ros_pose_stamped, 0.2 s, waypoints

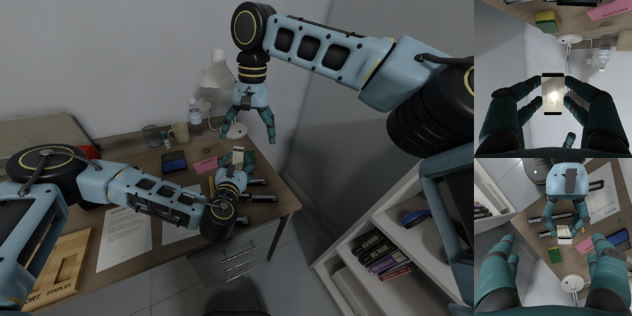R 503 -30 302, -3 1 -100, 18 98 0, 112, tips 17 -65 132, 19 65 131, -19 65 131, -19 -65 131. L 507 -2 193, 96 -18 -19, 18 98 1, 29, tips 19 22 131, 19 -23 131, -19 -22 131, -19 23 131. Base. Head 0 42. Camera 138 0 543, 74 0 -67, 0 -100 0
right_pose: {position: {x: 0.5033, y: -0.0297, z: 0.3019}, orientation: {x: -0.090, y: -0.996, z: -0.004, w: 0.015}}
right_gripper: {position: 0.1117}
right_thumb: {thumb_x: 0.0169, thumb_y: -0.0649, thumb_z: 0.1317}
right_index: {index_x: 0.0186, index_y: 0.0653, index_z: 0.1313}
right_middle: {middle_x: -0.0186, middle_y: 0.0654, middle_z: 0.1314}
right_ring: {ring_x: -0.0186, ring_y: -0.0654, ring_z: 0.1314}
left_pose: {position: {x: 0.5072, y: -0.0016, z: 0.1928}, orientation: {x: 0.074, y: 0.769, z: -0.056, w: 0.632}}
left_gripper: {position: 0.0287}
left_thumb: {thumb_x: 0.0186, thumb_y: 0.0222, thumb_z: 0.1308}
left_index: {index_x: 0.0186, index_y: -0.0227, index_z: 0.1308}
left_middle: {middle_x: -0.0186, middle_y: -0.0224, middle_z: 0.1305}
left_ring: {ring_x: -0.0186, ring_y: 0.0226, ring_z: 0.1307}
base: {forward: 0.0000, left: 0.0000, turn_left: 0.000}
head: {pan: 0.001, tilt: 0.732}

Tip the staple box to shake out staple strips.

right_pose: {position: {x: 0.5034, y: -0.0294, z: 0.3018}, orientation: {x: -0.090, y: -0.996, z: -0.004, w: 0.015}}
right_gripper: {position: 0.1066}
right_thumb: {thumb_x: 0.0189, thumb_y: -0.0599, thumb_z: 0.1317}
right_index: {index_x: 0.0186, index_y: 0.0593, index_z: 0.1313}
right_middle: {middle_x: -0.0186, middle_y: 0.0593, middle_z: 0.1313}
right_ring: {ring_x: -0.0186, ring_y: -0.0594, ring_z: 0.1314}
left_pose: {position: {x: 0.5072, y: -0.0021, z: 0.1935}, orientation: {x: 0.074, y: 0.769, z: -0.056, w: 0.633}}
left_gripper: {position: 0.0140}
left_thumb: {thumb_x: 0.0186, thumb_y: 0.0172, thumb_z: 0.1294}
left_index: {index_x: 0.0186, index_y: -0.0143, index_z: 0.1285}
left_middle: {middle_x: -0.0186, middle_y: -0.0152, middle_z: 0.1285}
left_ring: {ring_x: -0.0186, ring_y: 0.0148, ring_z: 0.1284}
base: {forward: -0.0001, left: 0.0003, turn_left: 0.000}
head: {pan: 0.018, tilt: 0.733}
